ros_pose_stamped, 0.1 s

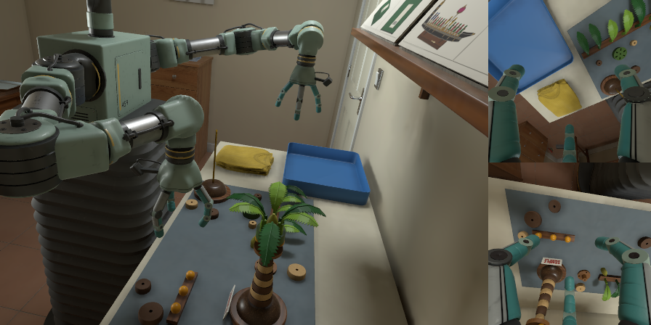R 357 -295 187, 0 0 -100, 37 93 0, 93, tips 0 -59 147, 45 26 147, -45 26 147. L 582 254 320, 0 0 -100, 0 -100 0, 142, tips 0 82 147, 71 -41 147, -71 -41 147. Base. Camera 570 -909 648, -12 89 -43, 98 18 10
right_pose: {position: {x: 0.3571, y: -0.2954, z: 0.1872}, orientation: {x: 0.190, y: 0.982, z: 0.000, w: 0.002}}
right_gripper: {position: 0.0932}
right_thumb: {thumb_x: 0.0000, thumb_y: -0.0592, thumb_z: 0.1467}
right_index: {index_x: 0.0455, index_y: 0.0260, index_z: 0.1468}
right_middle: {middle_x: -0.0452, middle_y: 0.0260, middle_z: 0.1468}
left_pose: {position: {x: 0.5821, y: 0.2539, z: 0.3195}, orientation: {x: 1.000, y: 0.000, z: -0.001, w: 0.000}}
left_gripper: {position: 0.1421}
left_thumb: {thumb_x: 0.0000, thumb_y: 0.0820, thumb_z: 0.1466}
left_index: {index_x: 0.0711, index_y: -0.0411, index_z: 0.1465}
left_middle: {middle_x: -0.0711, middle_y: -0.0410, middle_z: 0.1465}
base: {forward: 0.0000, left: 0.0000, turn_left: 0.000}

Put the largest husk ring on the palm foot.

right_pose: {position: {x: 0.3419, y: -0.3447, z: 0.1364}, orientation: {x: 0.294, y: 0.956, z: 0.000, w: 0.001}}
right_gripper: {position: 0.0766}
right_thumb: {thumb_x: 0.0000, thumb_y: -0.0512, thumb_z: 0.1467}
right_index: {index_x: 0.0386, index_y: 0.0219, index_z: 0.1468}
right_middle: {middle_x: -0.0382, middle_y: 0.0219, middle_z: 0.1468}
left_pose: {position: {x: 0.5820, y: 0.2540, z: 0.3196}, orientation: {x: 1.000, y: 0.000, z: -0.001, w: 0.000}}
base: {forward: 0.0000, left: -0.0001, turn_left: 0.000}
